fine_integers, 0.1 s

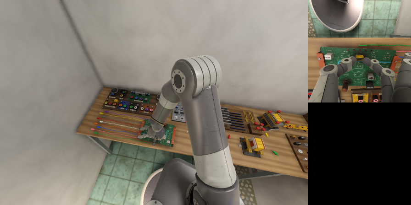R 296 319 62, -1 3 -100, -22 98 4, 18, tips 0 -22 175, 30 123 158, 0 20 178, -30 125 157. Base. Head 26 53. Camera 6 189 930, 53 26 -80, 44 -90 0
29621,31944,6216,3458,-31198,-551,1839,0,-2178,17543,3035,12312,15849,0,1991,17760,-3034,12480,15661,0,0,0,4570,9337

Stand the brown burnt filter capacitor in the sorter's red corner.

29713,32007,5951,3444,-31203,-558,2749,0,-2728,17543,3034,12519,15698,0,2541,17760,-3034,12471,15671,-12,1,0,4545,9337
